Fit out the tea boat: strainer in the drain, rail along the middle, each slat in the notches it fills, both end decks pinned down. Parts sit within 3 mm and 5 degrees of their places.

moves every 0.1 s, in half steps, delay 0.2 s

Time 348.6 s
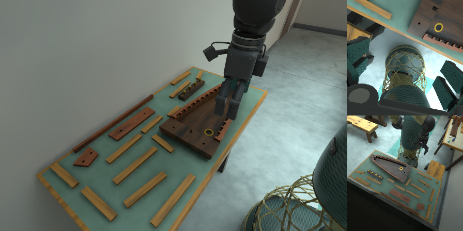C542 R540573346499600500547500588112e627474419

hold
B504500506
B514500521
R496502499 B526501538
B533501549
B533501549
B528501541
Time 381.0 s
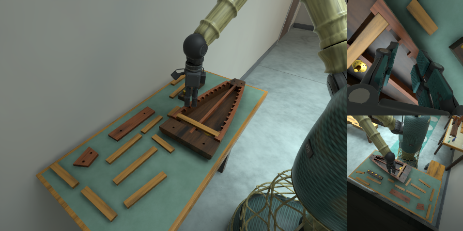C542 R520621418499600500500500600035e607498469

R481502597502442502500
R481502599502442502500
R483504596502442500500e530554553
R484506592502444500500
R483512590500448500500
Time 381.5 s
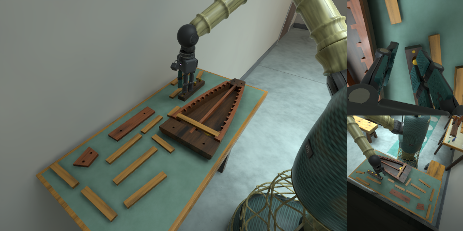C542 R515622447499600500443500582035e617514487

R486518575500456502500
R488528558502466502500
R491534541502476502500e498530517
R495536522502484500500e495526513
R498528511
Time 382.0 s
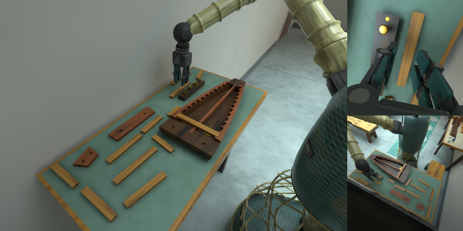C542 R512629465499600499419500558035e620525494

R498520502500498502500
R500510498
hold
hold
hold
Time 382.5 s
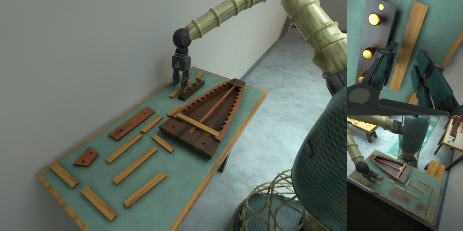C542 R512633466499600500417499556035e619528496

R500512500
R502524500
R500528500
R500522500
R502512500
hold
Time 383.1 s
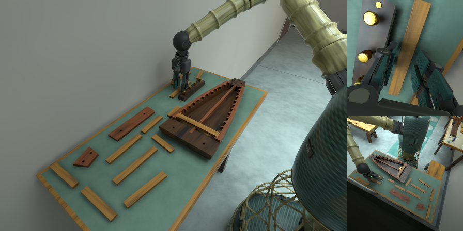C542 R512638466499600500417499556035e617529496

hold
R500500498500500500466
hold
hold
R500498500
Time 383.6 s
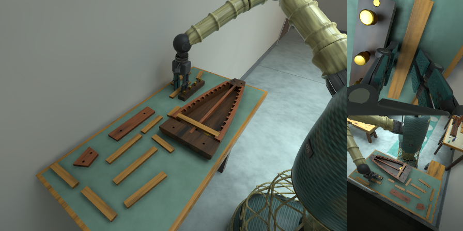C542 R512639466499600500417499556023e617529496

hold
hold
R500484498
R501464496500498500500
R505436487502492500500e520482498
R510418473502482498500e524478497
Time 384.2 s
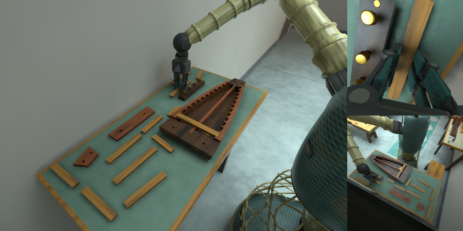C542 R512634465499600500417499555023e618528495

R519424447500466498500
R526446423500452498500
R529472409500442500500
R532490407500440500500e495496495
R534498406500440498500e488500494
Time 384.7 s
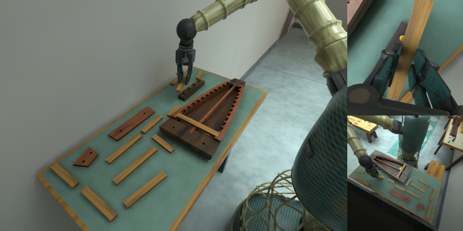C542 R518619447499600500402499518023e623522494

R534500406500440498500e482496492
R532500405498440498500e479494490
R532498405498440498500e475494489
R532500407498440498500
R532502407498440500500
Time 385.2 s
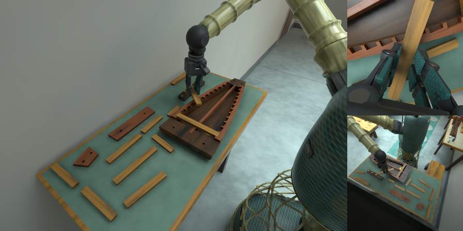C542 R527619424500600500406500467023e618520491

R531504411498444500500
R529508420498448498500e462498484
R522514436498458498500e464504487
R514520454498470500500e469506489
R510518473498484500500
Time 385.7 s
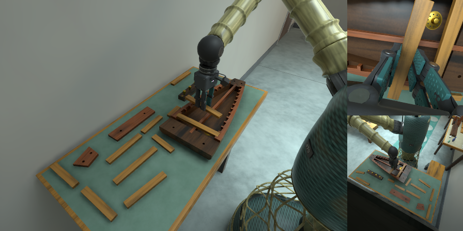C542 R534621402500600500433500425023e608518486

R505514487500494500500
R501508496500498500500
hold
R500498500
hold
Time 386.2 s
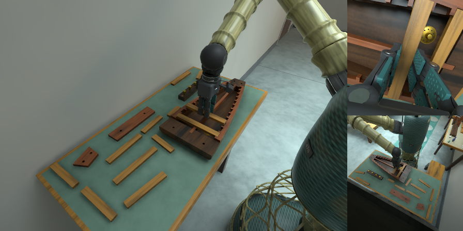C542 R536624398500600500440500420023e604518484

hold
R500502500
R500506500
R500510500
R500510498
R502510498
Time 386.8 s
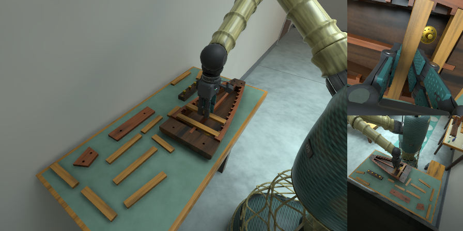C542 R536625398500600500439500420023e604519484

R502510500
R500512500
R500510500
hold
hold
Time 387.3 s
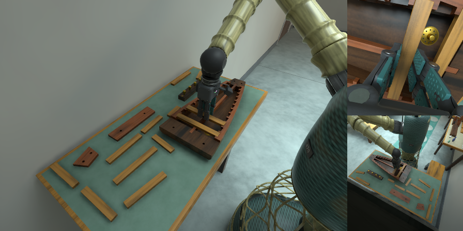C542 R536628398500600500439500420023e603520484

R500500498
hold
R500500500500500500510
R500500500500500500507
hold
hold
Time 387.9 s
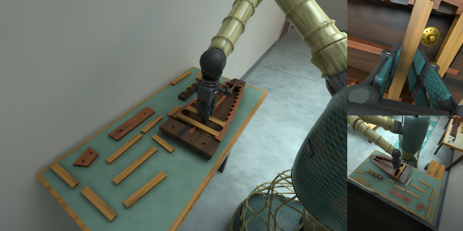C542 R536628398500600499440500420028e603520484

R500498498
R500486498
R493472495500504500500
R464468484500520500500e482484482
R432472472500538500512e454478459
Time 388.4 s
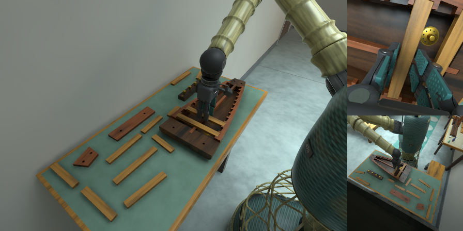C542 R535625398500600499439500421031e603518484

R410486463500550500500e434474441
R403498458500554500500e421478432
R400504457500556500500e420484428
R401506459500556500500e424488427
R401506459500556502500e428492428
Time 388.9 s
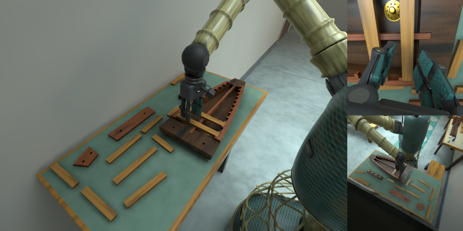C542 R512622388500600499410500456043e585512468

R401506459500556502500e430496426
R401506459500556502500e433500423
R403506458500556502500e438504424
R407506459500554502500e441508427
R410510463500550502500e445510428
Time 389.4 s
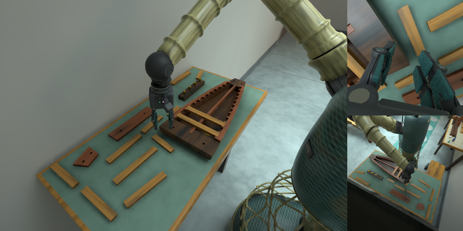C542 R484624377500600500400500508043e566512446

R417512467501546504500e450514433
R423514468501542504500
R435518474500536502500
R444522478500532502500
R460526484500524502500
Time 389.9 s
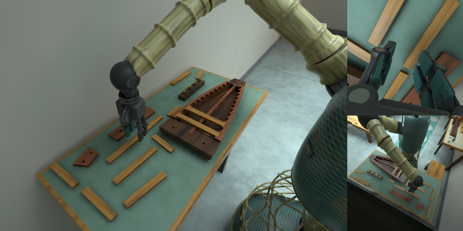C542 R464626368500600500411500546043e552517428

R473524490498516502500
R485520495498508502500
R493514497500504502500
R500508498
hold
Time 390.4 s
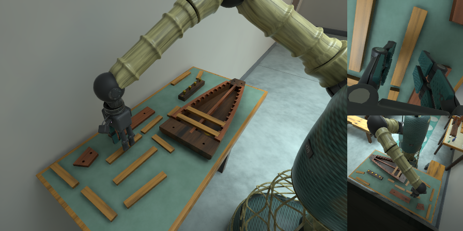C542 R456633365499600500420499560043e547521422

hold
hold
R500510500
R500522500
R500526500e491518504
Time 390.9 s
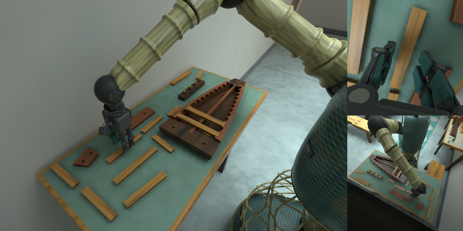C542 R456634365498600500420499560043e547522422

R500522500
R500514502
hold
hold
R500498498500500500460
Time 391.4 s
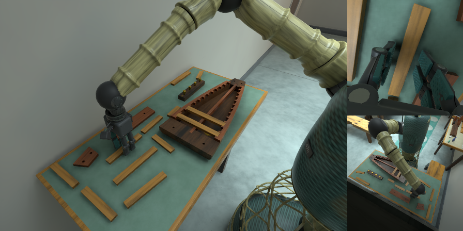C542 R456639365499600500420499560043e545525422

R500498498500500500460
R500500500500500500464
hold
hold
hold
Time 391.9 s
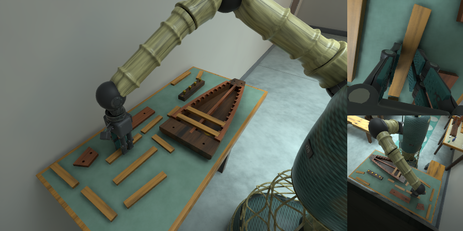C542 R456639365499600500420499560023e545525422

R502486500
R504468501500502500500
R516442507500508500500
R532424515500516500500
R558432530500528500500e556436529
R579454542500540498500
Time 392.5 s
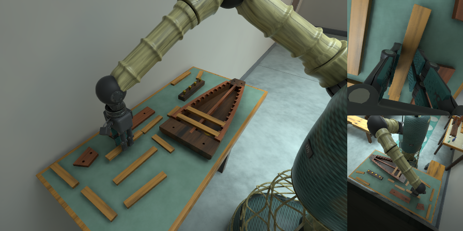C542 R459628366498600500424498565023e551516424

R591476547500546498500
R595488548500548498500
R597494548500548498500e567442524
R597496550502548498500e568446520
R597498550502548498500
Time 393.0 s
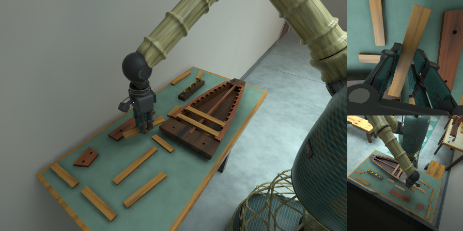C542 R481621378498600500454499589023e570498432

R599496549500550498500
R597494550500550498500
R597496550500548498500
R595498548502548498500e572454500
R597496550502548498500e573456498
